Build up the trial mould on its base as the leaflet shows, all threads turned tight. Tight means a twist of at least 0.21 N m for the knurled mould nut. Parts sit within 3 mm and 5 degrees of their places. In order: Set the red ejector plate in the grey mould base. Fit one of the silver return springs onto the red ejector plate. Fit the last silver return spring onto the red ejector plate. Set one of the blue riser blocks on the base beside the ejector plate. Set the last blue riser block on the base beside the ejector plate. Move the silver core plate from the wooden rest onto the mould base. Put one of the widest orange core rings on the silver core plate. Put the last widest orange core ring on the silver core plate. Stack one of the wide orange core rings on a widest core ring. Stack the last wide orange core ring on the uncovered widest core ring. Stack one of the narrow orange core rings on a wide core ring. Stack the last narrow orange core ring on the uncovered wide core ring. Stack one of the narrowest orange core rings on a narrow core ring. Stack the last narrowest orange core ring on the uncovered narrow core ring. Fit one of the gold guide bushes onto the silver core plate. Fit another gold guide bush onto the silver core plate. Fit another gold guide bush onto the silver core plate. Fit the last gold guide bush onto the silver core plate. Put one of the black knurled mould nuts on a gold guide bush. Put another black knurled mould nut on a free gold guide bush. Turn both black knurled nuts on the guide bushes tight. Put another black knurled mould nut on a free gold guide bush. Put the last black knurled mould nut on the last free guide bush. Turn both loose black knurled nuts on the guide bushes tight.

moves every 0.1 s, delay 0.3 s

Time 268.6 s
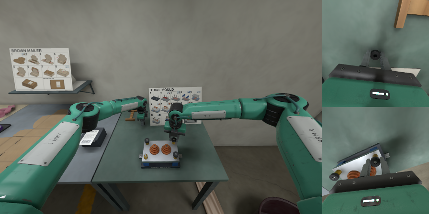C536 R520633349500600500597500478028e605555322 L466654407499600500508500600029e423568329

L507463465499467500500e478465493
L507474458500461500500e478469492
L507482456500458499500e480475492
L508488456499457499500e484480492
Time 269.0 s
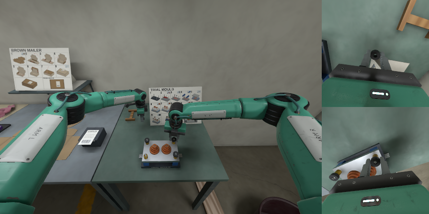C536 R520632349500600500598500478028e605554322 L467636398500600501477499597029e412553327

L508488456499457499500e487480492
L508488456500457500500e490479492
L509488456500457500500e492479492
L509487456500457499500e494479492
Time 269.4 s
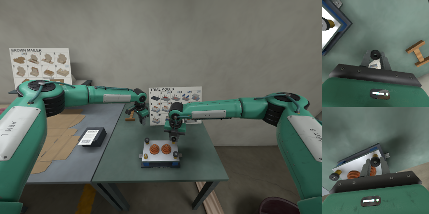C536 R520633350500600500598500478028e605555322 L471630380500600501424500565029e403542323

L508487456500457499500e496478492
L508488456499457499500e498478492
L508488456499457499500e501478492
L508488456500457500500e502477492
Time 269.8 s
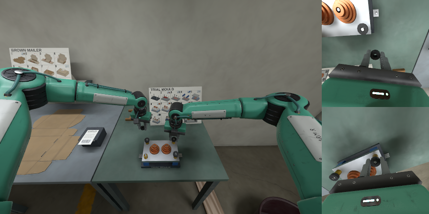C536 R520632350500600500597500478028e605555323 L474625361500600501400500507029e400531319

L508487457500457500500e504477492
L508487457500457500500e505475491
L507490458500458500500e509477492
L506504464500465499500e512485497
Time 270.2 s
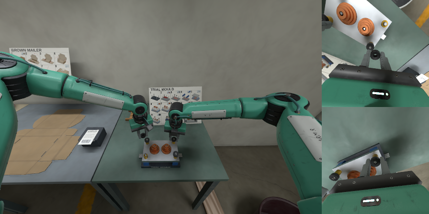C536 R520633350500600500597500478028e605555323 L478620343500600501416500446029e400520315

L505518474499474499500
L502522486499486500500
L501518495500495500500
L499510498
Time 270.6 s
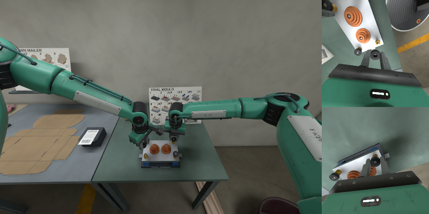C536 R520633350500600500597500478028e605555323 L480621328500600500454500411029e405513314

hold
hold
hold
L502502499
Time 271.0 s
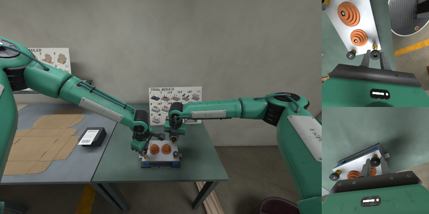C536 R520633350500600500597500478028e605555323 L480627327500600500458500409029e407515315

L503506499499500500500
L502506499
L500505499
L499505499
L499506499
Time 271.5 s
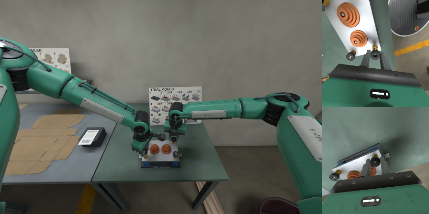C536 R520633350500600500598500478028e605555323 L481628327500600499458499409029e408517317

L499506499
L499506499
L499505499
L500503499
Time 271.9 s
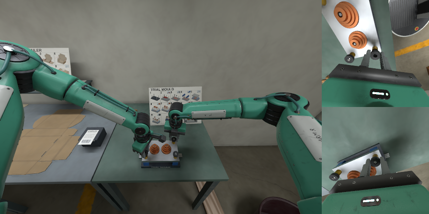C536 R520633350500600500598500478028e605555323 L481631327500600499458499409029e409519318

L500501499
hold
hold
R499499499501523500500 L499501498500523499500e489516503
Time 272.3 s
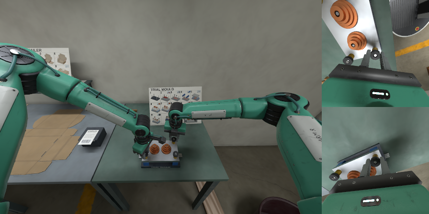C536 R520633350500600500597500478028e605555323 L481633327500600499458499409029e409520318

R499499499501546500500 L499501499500546499500
R499499499501555500500 L499501499500555499500
R499499499501555500500e500499500 L500500499500557499500
R499499499501555500500 L500500499500557499500
R499499499501552500500 L500500499500557499500e495509502
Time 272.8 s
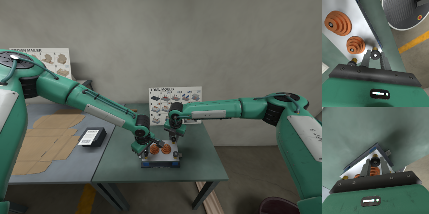C536 R520633350501600500579500439028e606555323 L481633327500600499424499435029e405525319

R499499499501533500500 L500500499500557499500
L500500499500557499500e498509502
L500500499500556499500
R499499499501500501500 L501500499499556499500e497507501
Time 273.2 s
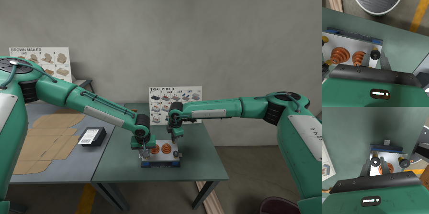C536 R520633350501600500514500401028e605554323 L481633327500600499401500514029e403528319

L501500499499556499500
L501500499500556499500e497507501
L501500499500556499500
L501500498499556499500
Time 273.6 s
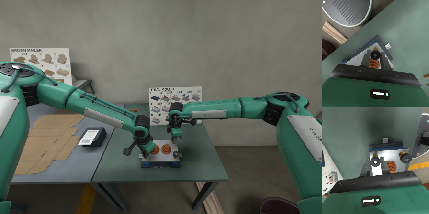C536 R520633350501600500509500400028e606554323 L481633327499600499445500583029e402530320

L501500498499556499500e499507501
L501500498499557499500
L501500498499557500500e499505501
L501500498499556500500
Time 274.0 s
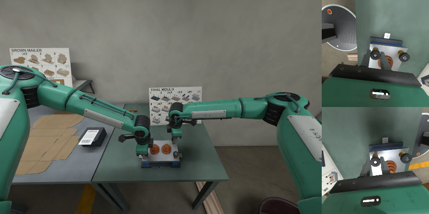C536 R520633350501600500509500400028e606554323 L481633327500600500525500597029e400533320

L501500498499556500500e499505501
L501500497499556500500
L501500497499556500500e498504501
L500500497499556500500
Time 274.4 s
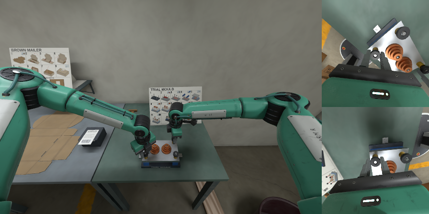C536 R520632349501600500509500400028e606554323 L481633327500600500589500545029e400534320

L500500497499556500500e499505501
L500500497499556500500
L500499497499556500500e500504501
R499499499501499500510 L500500498499553500510
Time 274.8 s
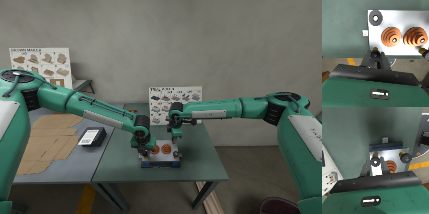C536 R520632349501600500509500400028e605554322 L481633327500600500593500464029e399535320

R499499499501499500509 L500500498499533500509
L500499498499512500500
R500499500500500500500
L500499499
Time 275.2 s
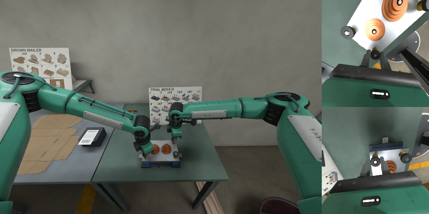C536 R520633349501600500510500401038e605554323 L481634327500600500541500409039e398537320

hold
hold
hold
hold
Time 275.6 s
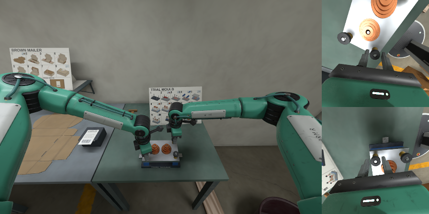C536 R520632350501600500510500401037e605554323 L482633327500600499537499407038e398537320

R501499499
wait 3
R500500499500476500500 L500499499501476500500e502498500
R500500499500453500500 L500499499501451500500
R500499498499444500500 L500499499500442500500e502497500
